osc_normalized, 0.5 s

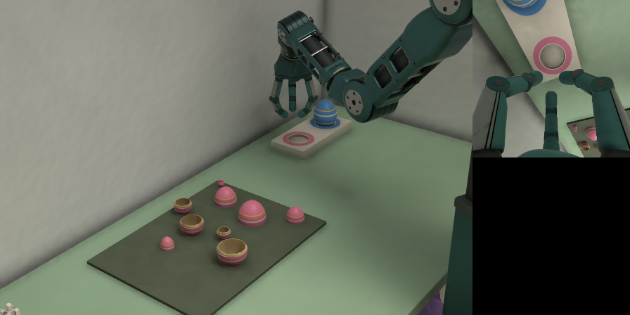R 609 28 105, 0 -1 -100, -89 46 -1, 28, tips 0 -23 152, 19 11 151, -20 11 152. Base. Camera -865 879 869, 80 -38 -46, -44 -90 -3

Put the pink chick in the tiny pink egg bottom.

[-0.256, 0.648, -0.019, 0.000, 0.000, 0.000, 0.72, 0.000, 0.030, -0.005, -0.041, -0.019, -0.013, 0.037, -0.023, -0.011, 0.000, 0.000, 0.000]
